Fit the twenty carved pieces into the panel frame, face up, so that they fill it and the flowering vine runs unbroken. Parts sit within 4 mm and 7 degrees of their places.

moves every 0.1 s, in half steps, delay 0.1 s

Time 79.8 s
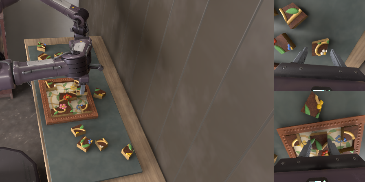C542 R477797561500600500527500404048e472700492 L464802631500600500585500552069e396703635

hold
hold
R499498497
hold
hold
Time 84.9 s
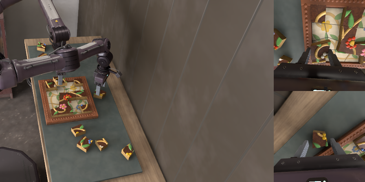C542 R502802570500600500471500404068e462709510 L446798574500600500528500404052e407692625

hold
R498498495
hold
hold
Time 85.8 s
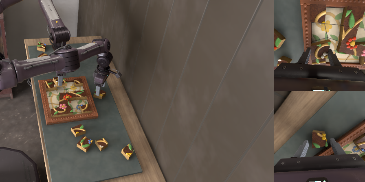C542 R502803570500600500470500405068e462709510 L446799574500600500528500404052e407693625

R497520494 L497520498
R497520494 L497522498
R497514496500500500473 L495520497500500500510
R496506495 L497510498
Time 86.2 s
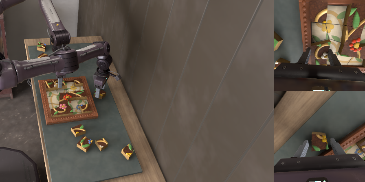C542 R502807570500600500470500405068e461712512 L446804575500600500528500404052e408696625

L498502499
R497498494
hold
hold
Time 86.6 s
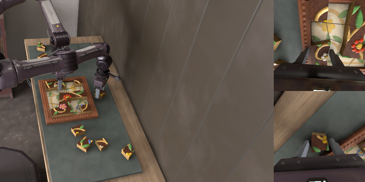C542 R502808570500600500470500405057e460713512 L446805575500600500528500404062e409697625

hold
hold
hold
R496488495 L498490499
R496474495 L498480499
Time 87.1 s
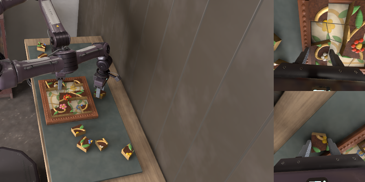C542 R502808570500600500470500405050e460713512 L446805575499600500528500404062e409697625

R496450495 L497468501
R491434495500498500500 L493464505500504500510
R475442500500488500500 L480474523500514500500
R452464503500476500500 L467488550500524500500
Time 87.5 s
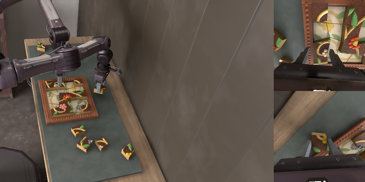C542 R501797570500600500472500404050e463707509 L445799576500600500525500403062e406694626

R420484512500460500500 L452498581500536500500
R392496522500444500500 L441500602500548500500e401504559
R375500527500434500500 L433498612500552500500e375528563
R373502526500434500500 L428498616500554500500e363532552
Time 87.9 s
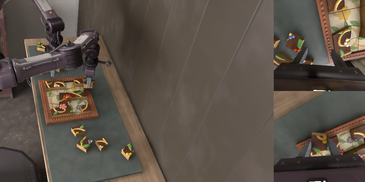C542 R482794574500600500506500400050e465701506 L434798595500600500496500400072e390692637

R390508521500442500500 L428500616500556500500e364530534
R416514515499456502500 L433502612503554499500e376526518
R449512506499472502500 L440508599502548501500e399526505
R477510501502488501500 L451514583502542501500e420530499
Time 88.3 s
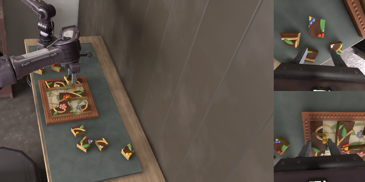C542 R460797579500600499544499410050e462698510 L419799621500600500457500410072e359699645

R494504499502496501500 L467514555502528501500
L482512529502514501500
L492506510500506500500
hold
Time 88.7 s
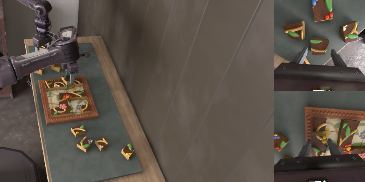C542 R459798580500600500548500412050e462699511 L413802631500600500442500419072e347704645

hold
L499498497
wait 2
R501498498
L500498496
hold
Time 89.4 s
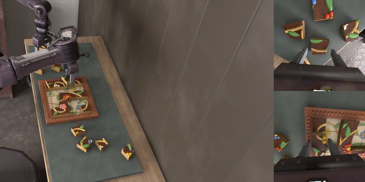C542 R459798580500600500547500412050e461699511 L413802632500600499441500419072e346704644

R499498497
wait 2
R499500497
R499502497
R500508496 L500502500500502500500
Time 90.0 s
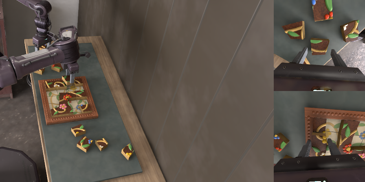C542 R459798580500600500547500412050e461699511 L413802631500600499441500419072e347704645

R500512496 L500508500
R499514497 L499514497
R497516496 L499518497
R497522498 L499520497
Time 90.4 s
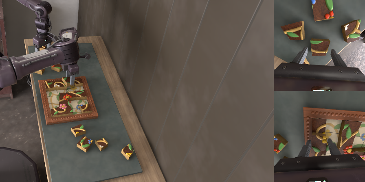C542 R460800580500600500547500412050e461701511 L413804632500600499441499419072e348704645

R497524498500500500510 L499516497503500499473
R497514498 L499510497e505506503
R497504496 Le502506501
hold
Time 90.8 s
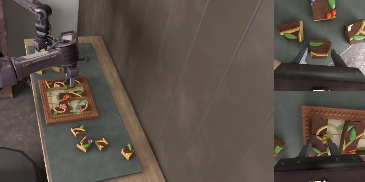C542 R459805580500600500547500412051e461704512 L413808632500600500441500420072e349705645

L499498497
hold
hold
hold
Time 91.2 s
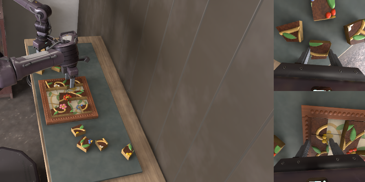C542 R459805580500600500547500412060e461704512 L413808632500600500441500419055e349705645

hold
R499490497 L499488497
R499480497 L499474497
R498470495 L499450497
R501466487501498498509 L499434493
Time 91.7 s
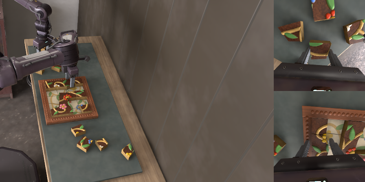C542 R459803580500600500547500412060e461702512 L413806632500600500441500420055e348705645

R510474466501494498500 L505444475500494500500
R518488439500490500500e528478454 L514466455500488500500
R531496407499484502500e539472426 L527484423499480502500
R539498385500478500500 L538494395499472502500
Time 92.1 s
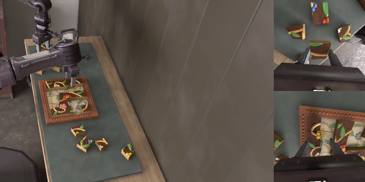C542 R461798573501600500551500414069e465698505 L415795627501600500444500417055e347703645

R543500370500474500500 L541498377500466500500
R540498367500474500500 L543498370500464500500e620488489
R539498368500476500500 L541498369500462500500e633490476
R540498371499476502500 L541498369498462499500e639484456
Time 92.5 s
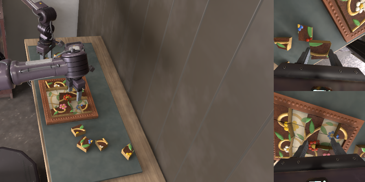C542 R471798546500600500566500425069e474692481 L424795602499600500465500406055e370701644

R540500371499474502500 L542500368498462499500e638482442
R541500369500474500500e490498382 L544500371500462500500e632494427
R541498369500476500500e483524371 L544500371500464500500e622492412
R541500369500476500500e474540371 L541500374501466498500e606492404
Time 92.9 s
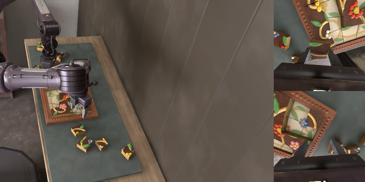C542 R480798518500600500579500439069e474689455 L434795574499600500493500400055e400698632

R538504375498476499500e464536388 L533506395501470498500e584506416
R536508387498478499500e461528410 L523514421498476499500e556518437
R525512418498482499500e469526437 L513512457498486499500
R516514447498488499500 L504508484498494499500
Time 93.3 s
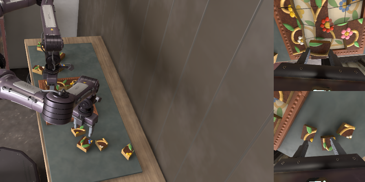C542 R489799491500600501589500454069e466696429 L442796550499600501516501401055e419699614

R506510476
R501504494
hold
R498500499500500500500
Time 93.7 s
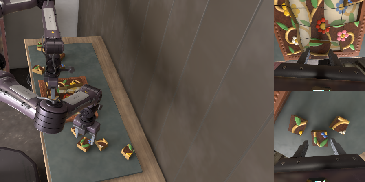C542 R491802484500600500591500458069e463698424 L443798548500600500518500402055e420700612

hold
hold
hold
hold
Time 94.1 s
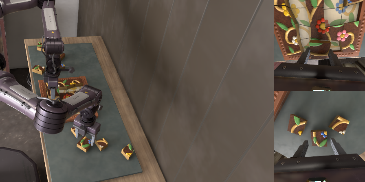C542 R491802483500600500591500458069e463699424 L443798548500600500518500402055e420700612

R496496503 L496500503
R495496504 L495500504
R497498505 L495500504
hold
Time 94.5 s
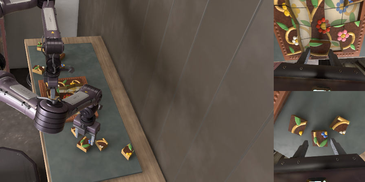C542 R491802484500600500591500458069e463698424 L442798549500600500518500402055e420700612

hold
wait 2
L495502502
R497502501500502500500 L496508503
R497508501 L497512501
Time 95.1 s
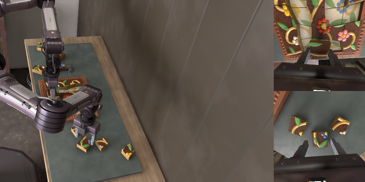C542 R491802484500600500591500458069e463699424 L442798549500600500518500402055e420700613

R499514502 L500516500
R499520502e506518506 L500518500
R497520501e503520502 L498520499
R498516499500500500473e504516505 L497522498500500500510
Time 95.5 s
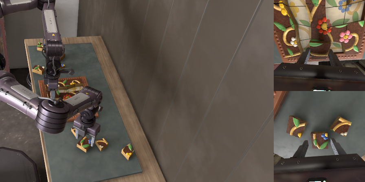C542 R491805484500600500591500458069e464701425 L442802549500600500518500402055e420702612

R497508501 L497516498500500500509
R497504501
L498500499
hold
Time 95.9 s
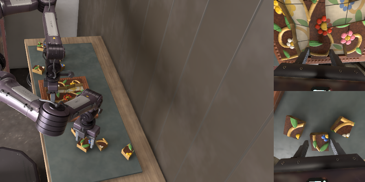C542 R491808484500600500591500458060e464703425 L442805548499600500518500402065e421704611

hold
hold
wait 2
R497488501 L496490503
R497474501 L496482503
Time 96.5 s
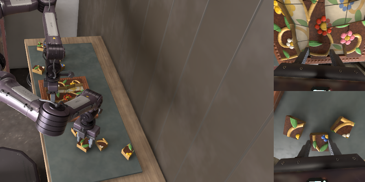C542 R491808484500600500591500458052e464703425 L442805548499600500518500402064e421704611

R496450503 L497470505
R495434504500504500500 L494464510
R495442513500514500500 L487474532500502500500
R494464527498528499500 L478488559500504500500
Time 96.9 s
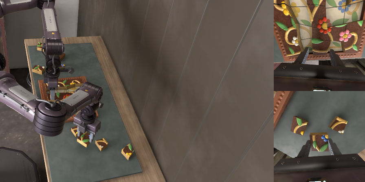C542 R491797484500600501589500455052e462700423 L442799550500600500518500402064e420701613

R490484547498546499500 L467498592500508500500
R487494564500564500500 L461500615500510500500e416486581
R484498574500574500500e533500560 L455500626500510500500e400482581
R485498576500580500500 L452498627500512500500e388488573
